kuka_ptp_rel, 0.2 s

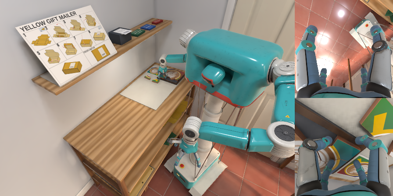R joints -44 13 52 92 34 -72 23, -117 -647 859, -9 -18 -98, 11 -98 17, 69, tips 0 -40 123, 40 0 123, 0 42 123, -41 0 123. L joints 70 38 -77 91 -101 80 -23, 462 139 1042, 0 0 -100, 0 -100 0, 126, tips 0 73 123, 73 0 123, 0 -73 123, -73 0 123. Torso joints 649. Base. Camera 851 364 1797, -45 -60 -66, -77 63 -5

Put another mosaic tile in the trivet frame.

R: GRIP(68.2)
